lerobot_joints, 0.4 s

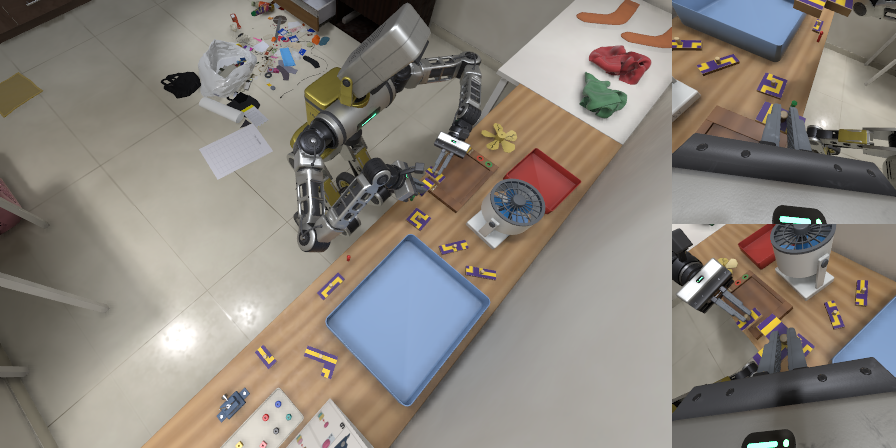R joints 66 42 -31 129 -97 87 18, 402 -81 215, 43 64 -64, 83 -56 0, 10. L joints 76 65 -72 127 -71 45 -25, 383 74 123, 17 -81 -56, -98 -20 -1, 10. Torso joints 244. Base. Camera 567 -647 1090, -28 30 -91, 72 69 1
{"right_j1.pos": 65.5, "right_j2.pos": 42.3, "right_j3.pos": -31.3, "right_j4.pos": 128.6, "right_j5.pos": -96.9, "right_j6.pos": 86.5, "right_j7.pos": 18.1, "right_grip.pos": 9, "left_j1.pos": 76.2, "left_j2.pos": 64.6, "left_j3.pos": -71.8, "left_j4.pos": 126.6, "left_j5.pos": -71.0, "left_j6.pos": 45.0, "left_j7.pos": -24.9, "left_grip.pos": 10, "t1.pos": 244.2, "forward.pos": 0.0, "left.pos": 0.0, "turn_left.pos": 0.0}

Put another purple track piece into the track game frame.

{"right_j1.pos": 65.5, "right_j2.pos": 42.4, "right_j3.pos": -31.3, "right_j4.pos": 128.6, "right_j5.pos": -96.9, "right_j6.pos": 86.5, "right_j7.pos": 18.1, "right_grip.pos": 0, "left_j1.pos": 69.7, "left_j2.pos": 69.0, "left_j3.pos": -67.5, "left_j4.pos": 112.4, "left_j5.pos": -56.5, "left_j6.pos": 53.0, "left_j7.pos": -49.0, "left_grip.pos": 0, "t1.pos": 244.2, "forward.pos": 0.0, "left.pos": 0.0, "turn_left.pos": 0.0}
